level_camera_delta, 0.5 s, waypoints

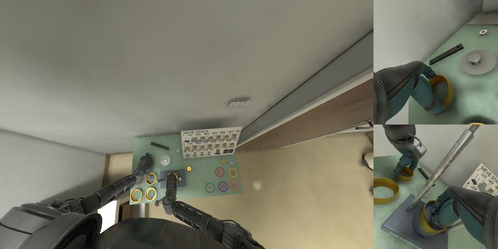R -109 981 -43, 4 100 8, -8 -8 99, 4, tips 15 38 123, 24 55 125, 6 59 125, -10 43 55. L -306 1038 82, -7 100 1, 0 1 -100, 75, tips 16 -3 125, 24 -94 126, 6 -93 125, -10 -43 56. Base. Head 14 69. Camera 1847, 0 93 36, 100 0 0

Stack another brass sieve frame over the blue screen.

R500501500500500500509t500496500i500504500m500504500r500500500 L500500500500500500485t501480499i499509501m500512499r500501500 B500500500
